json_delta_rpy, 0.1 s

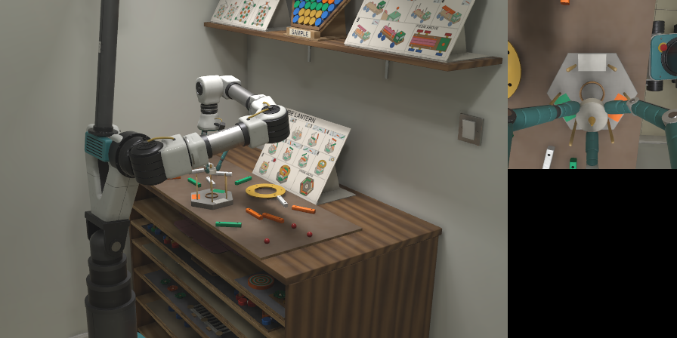R 442 34 136, 0 0 -100, -83 56 0, 31, tips 0 -23 199, 19 11 200, -19 11 200. Base. Camera -832 -1754 863, 60 73 -32, 77 -64 0

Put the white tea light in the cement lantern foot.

{"arm": {"position": {"x": -0.4, "y": 0.0, "z": -1.1}, "grip": 0.09}}
